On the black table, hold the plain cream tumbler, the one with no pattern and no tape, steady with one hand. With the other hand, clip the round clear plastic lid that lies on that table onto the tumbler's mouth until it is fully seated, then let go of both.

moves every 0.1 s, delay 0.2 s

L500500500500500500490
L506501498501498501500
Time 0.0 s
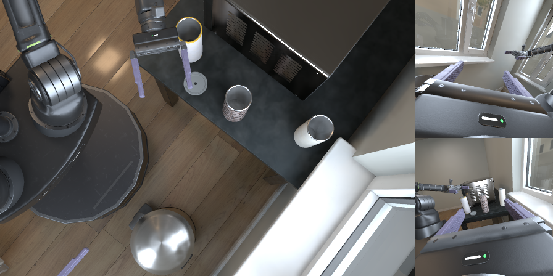C583 R440799208565507576576497435110e331750188 L474800313519507402402497480110e381770389

L517504496502494503500
L526506494503491505500
L532507492505487506500
L534507491505485506500
R499499500 L533507492505484506500
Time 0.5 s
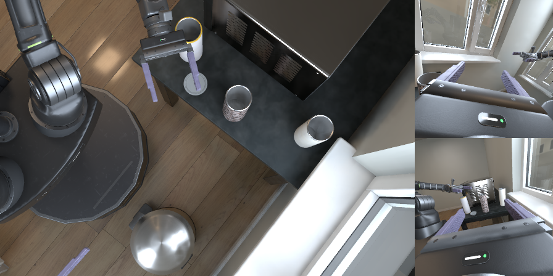C583 R440800208565507576576497435110e331750188 L483802311528512405405492471100e384768389

L532506492505484506500e505489495
L530506492506483505500e505489494
L529505492506483505500e507488494
L528505492505484505500
L528504491505484505500
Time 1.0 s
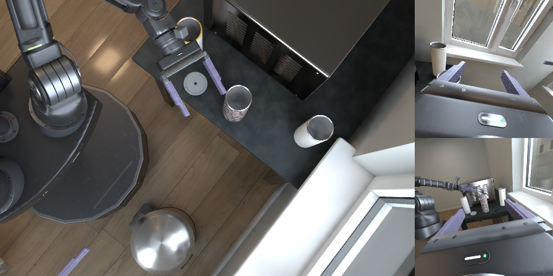C583 R440799208565507576576497435110e331750188 L501805306552525419419487443100e389761386

L527504490505483505500
L527505491505483505500
L526506491505484505500
L526506491505484504500
L525506491505483504500
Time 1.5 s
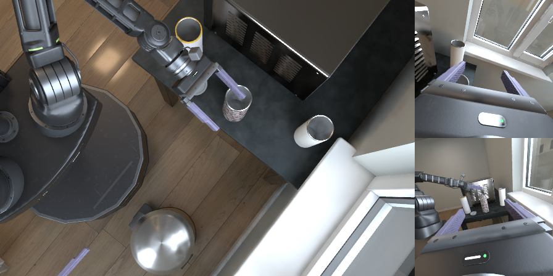C583 R440799208565507576576497435110e331750188 L516809301570538440440486421100e398754383

L525508491505483504500e538484480
L525509491505483504500e539478469
L526510491505483504500e539474459
L526513491505484504500e535470445
R499500500 L521512492504486503500e525471441
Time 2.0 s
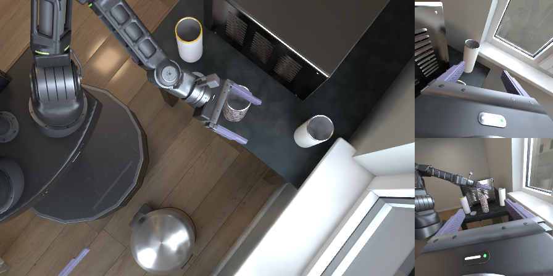C583 R440799208565507576576497435110e331750188 L531814296581549468468490406100e418746374

L515508495503490502500e512477446
L512505497502493501500e499475434
L511504499502493501500e491476420
L510506499502493501500e494486426
L511508497502493501500e501498441
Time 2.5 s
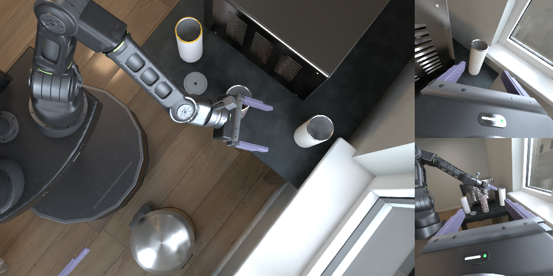C583 R440799208565507576576497435110e331750188 L541819293583554488489495401100e428732343

L513514498502492502500e508505448
L511512498501494502500
hold
hold
hold
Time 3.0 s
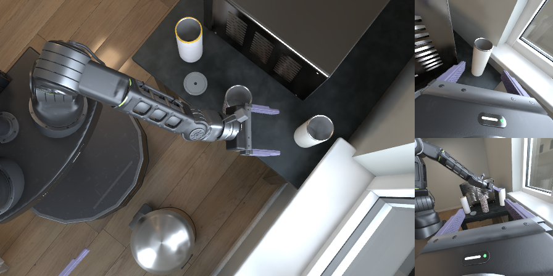C583 R440800207565507576576497435110e331750188 L547825291582557500501498400100e430730311

hold
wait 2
L499498501
hold
hold
L500500501500499500490
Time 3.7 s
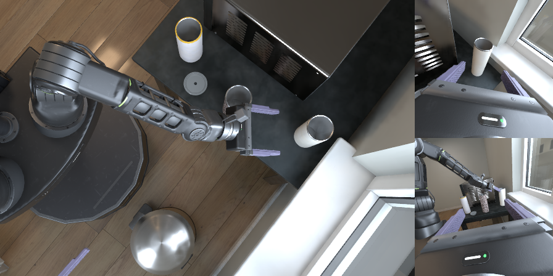C583 R440800207565507576576497435110e331750188 L547824292582557500501498400100e430730311

L505505501501496500500
L512511502501494500500
L522519502501493500500
L530524503501492500500
L533525504501494500500
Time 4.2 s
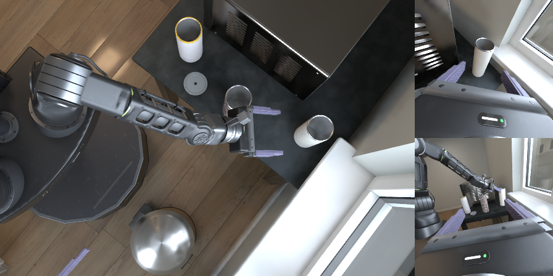C583 R440800207565507576576497435110e331750188 L550827292582557504506499400095e431732304

L533522504500496500500
L532519505
L531516504500500500500
L529513504e524522499
L526510504e521520500
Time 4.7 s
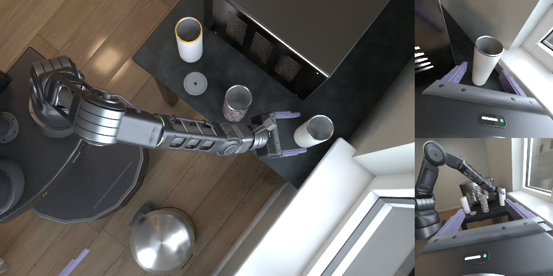C583 R440800207565507576576497435110e331750188 L567840293581557513516500401090e446747288

L520506504e514516498
L512503502e509511498
L505500501e504505500
L501499500
hold
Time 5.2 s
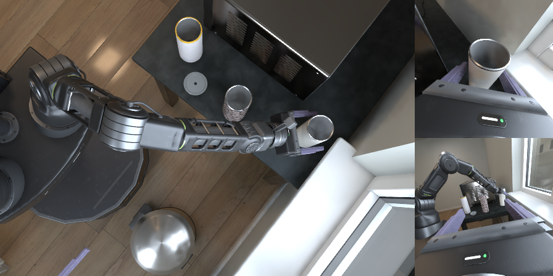C583 R440800207565507576576497435110e331750188 L580845295581557513516500401090e456757287

hold
L499499501500500500475
hold
hold
hold
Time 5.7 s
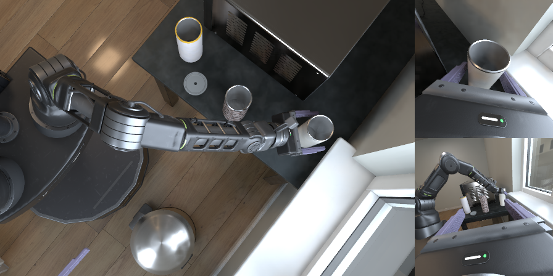C583 R440800207565507576576497435110e331750188 L580845295581557513516500401090e456757287

hold
hold
L497499501
L488495499500501500500
L476491495500502500490
